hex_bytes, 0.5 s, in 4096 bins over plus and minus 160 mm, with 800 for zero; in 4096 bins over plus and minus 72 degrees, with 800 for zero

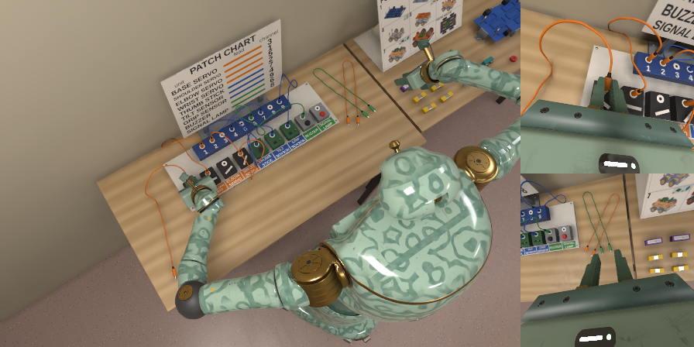R 477 1162 771, -30 87 39, 79 1 61, 26. L -219 1328 478, -41 68 61, 84 1 54, 11. Base. Camera 1412, 1 93 36, 100 -1 0

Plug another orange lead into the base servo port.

800800800800800800C3986E8016D57FF79D759FF0800800800
